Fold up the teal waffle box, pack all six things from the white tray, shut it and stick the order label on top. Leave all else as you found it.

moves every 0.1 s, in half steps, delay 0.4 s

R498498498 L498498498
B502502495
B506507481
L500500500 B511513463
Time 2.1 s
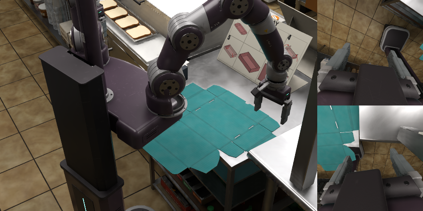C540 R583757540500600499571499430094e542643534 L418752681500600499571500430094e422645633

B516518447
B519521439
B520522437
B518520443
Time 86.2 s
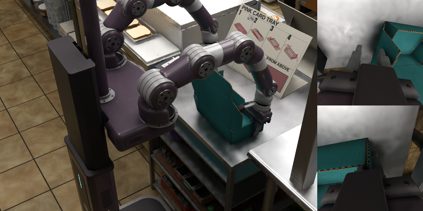C540 R581821585486599493548501413013e555706571 L544798649502594466550470418041e502692647

R494508499503500504500 L513520471
L515520469502500500500
L516522465511502504500
L513520471518504509500
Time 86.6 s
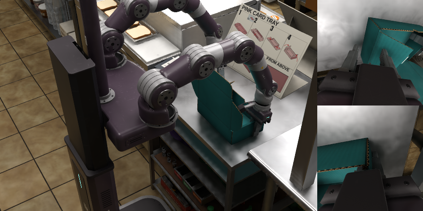C540 R581821585486599494548501413013e555706570 L549801640506590456550459423053e504697646

L509520482521504513493
L503522493525506516500
L500526498529506515500
L498532502529506513500
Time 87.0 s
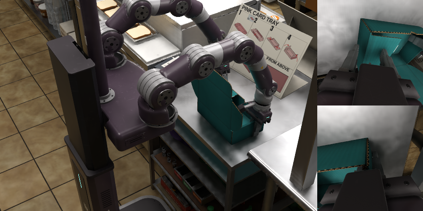C540 R581821585486599493549500413013e555706571 L552806634503592462550465421054e508700641

L497536505524504512497
L495540507520504511500
L492540510518504509490
L490526514511502506500
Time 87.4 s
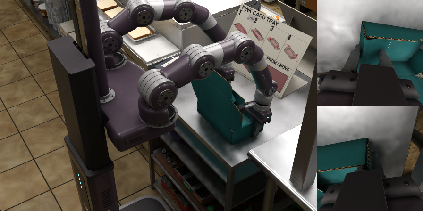C540 R581821585486599493549500413013e555706571 L552811634492598480549486414047e512703634

L492516512504500501486
L492504514
L492504510502500502490
L495504505503500504490
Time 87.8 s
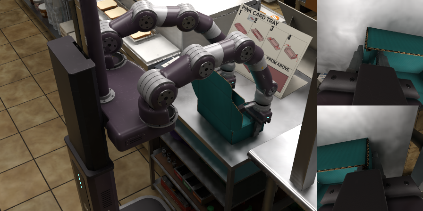C540 R581821585486599493549501413013e555706571 L551818636485598491548500412034e514710631

L496504503505500503490
L496502501504500501491
L498502498502500502492
L498502498502500502492
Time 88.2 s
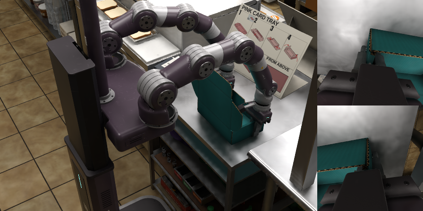C540 R581821585486599493548500412013e555706571 L551818637486599490547498412019e514710632

L500502498502500502493
L501502496502500500494
L501502496500500500494
L501502496500500500494
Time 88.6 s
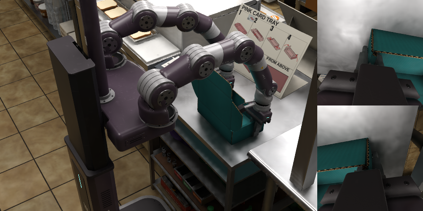C540 R581821585486599493548500413013e555706571 L550818638485599491548500412013e514710632

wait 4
L500506498
L498512498
hold
L498514498498502500509
hold
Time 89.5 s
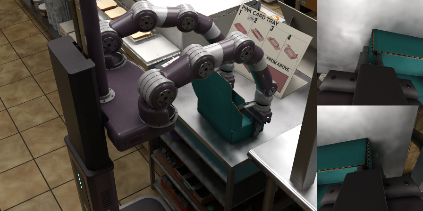C540 R581821585486599493548500412013e555706571 L550818638485598492548501412013e514710632

L498512498500500500500
L500508498
L498508498
L498510498
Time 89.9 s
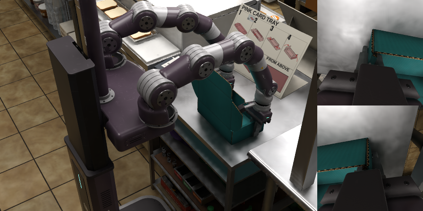C540 R581821585486599493548500412013e555706571 L550819638484598492548500412014e514711632

L498510498
L498510498
L498510498
hold
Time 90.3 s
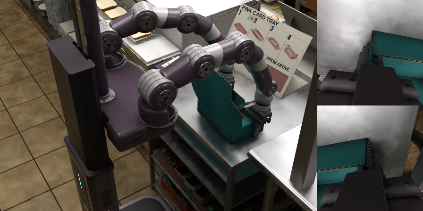C540 R581821585486599493548500412013e555706571 L551820638485599493548501412014e514712632

hold
hold
R496504501503500504521 L498502500500500500490
R498498500504500501500 L500500500
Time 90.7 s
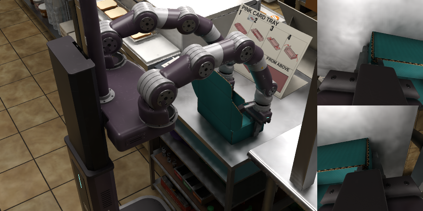C540 R581821585487599493548500413013e555706571 L551821638485599492548501412014e514712632

R498478500
R498458500
R498464502500500500500
hold
hold
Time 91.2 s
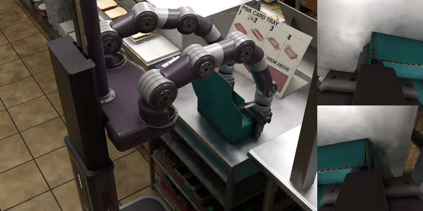C540 R581820584487599494549502413034e555704570 L551821638485599493548501412013e514713632

R498498500
R498490498
R498450498
R497410494502500498500 L498496500
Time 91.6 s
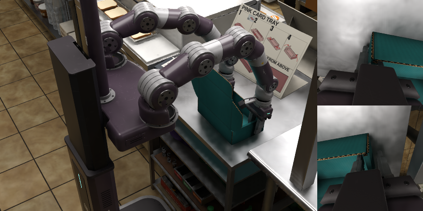C540 R581815585487599495549502413034e554700570 L551821638485599492548501412013e514712632

R494400477505500493500 L496484501
R488414455508500486500 L498470498502504500500
R483434428512500477500 L499466496500518500500
R478452411515500471503 L499472494500532500500
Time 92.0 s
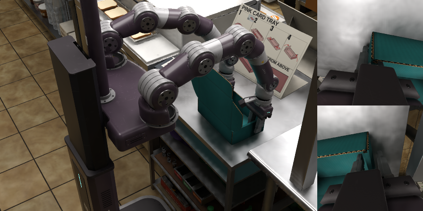C540 R582808585487599495548502413034e552692568 L551821638485599492548501412013e514712632

R479464414513500471500 L501480494500538500500
R483468426512500476500 L501486496500538500500
R484474434508502478500 L504488497498538500500
R488486455504502487500 L505490493498546500500
